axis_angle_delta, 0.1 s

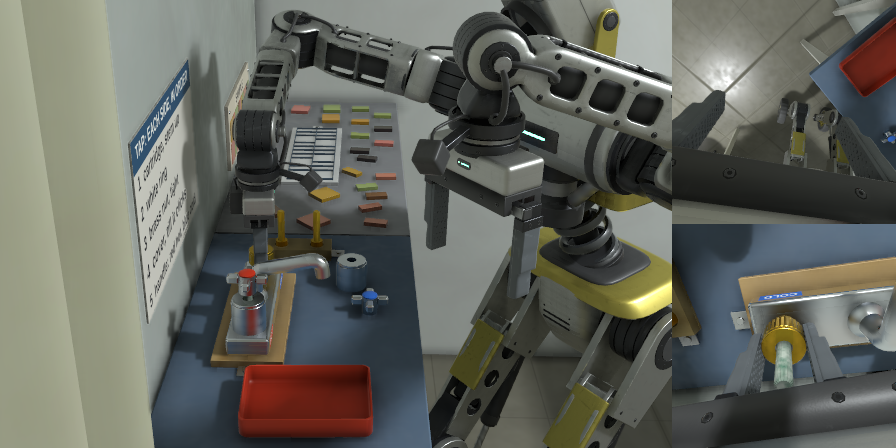R 425 -248 72, 0 0 -100, 49 87 0, 38. L 477 292 317, 0 0 -100, 0 -100 0, 110. Base. Camera 1023 858 728, -50 -75 -43, -83 56 0

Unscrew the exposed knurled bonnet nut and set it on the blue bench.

right position: 0.0 0.0 0.0; rotation: 0.00 0.00 1.00 26.5; gripper: 0.1
left position: 0.0 0.0 0.0
base: 0.0 0.0 0.0
